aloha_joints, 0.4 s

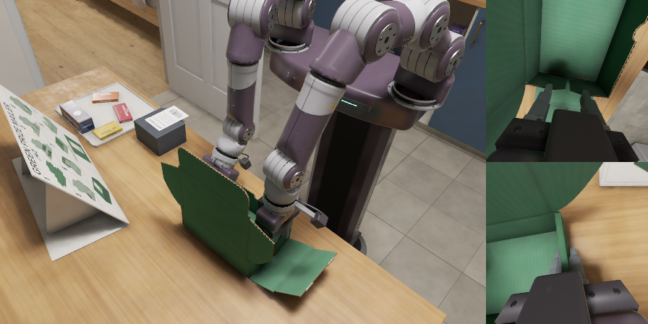R joints -16 41 54 81 20 -32 -5, 489 -112 851, 58 -3 -82, -1 -100 3, 13. L joints -10 50 19 86 0 24 -80, 483 115 900, 0 0 -100, -100 1 0, 56. Torso joints 809. Base. Camera 930 385 1617, -56 -47 -68, -66 75 3
[-0.176, 0.880, 0.335, 1.499, -0.007, 0.424, -1.401, 0.59, -0.271, 0.720, 0.941, 1.421, 0.351, -0.559, -0.088, 0.14, 0.809, 0.000, 0.000, 0.000]

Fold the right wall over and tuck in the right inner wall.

[-0.177, 0.886, 0.337, 1.498, -0.008, 0.420, -1.400, 0.59, -0.280, 0.726, 0.937, 1.422, 0.390, -0.573, -0.115, 0.30, 0.808, 0.000, 0.000, 0.000]
